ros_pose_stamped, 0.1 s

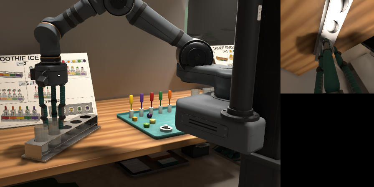R 501 368 84, -1 0 -100, -4 -100 0, 38. Base. Camera -497 865 445, 73 -64 -23, -65 -76 2
pose: {position: {x: 0.5012, y: 0.3682, z: 0.0844}, orientation: {x: 1.000, y: -0.018, z: -0.005, w: 0.002}}
gripper: {position: 0.0384}
base: {forward: 0.0000, left: 0.0000, turn_left: 0.000}

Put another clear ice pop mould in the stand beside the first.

pose: {position: {x: 0.5013, y: 0.3673, z: 0.0820}, orientation: {x: 1.000, y: -0.018, z: -0.005, w: 0.001}}
gripper: {position: 0.0526}
base: {forward: 0.0000, left: -0.0001, turn_left: 0.000}
